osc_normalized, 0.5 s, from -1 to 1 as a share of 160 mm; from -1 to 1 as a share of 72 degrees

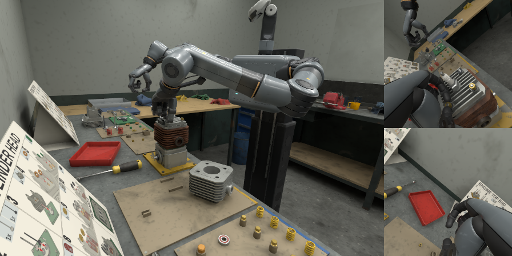R 529 -327 236, -1 0 -100, 100 -10 -1, 9, tips 17 28 107, 26 64 109, 6 43 74, -13 40 67. L 582 -19 176, 0 0 -100, 14 99 0, 0, tips 17 -36 107, 25 -58 109, 6 -44 71, -13 -41 62. Base. Camera 976 585 379, -62 -73 -29, -77 64 4

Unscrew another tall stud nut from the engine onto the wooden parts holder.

[0.000, 0.000, 0.000, 0.000, 0.000, 0.000, 0.81, 0.000, 0.000, 0.000, 0.000, 0.000, 0.000, 0.000, 0.000, 0.000, 0.000, 0.000, 0.000, 0.000, 0.023, -0.007, 0.001, -0.002, 0.645, 1.00, 0.003, -0.023, -0.009, -0.001, 0.018, -0.006, 0.000, -0.001, -0.029, -0.001, -0.006, -0.026, 0.000, 0.000, -0.001]
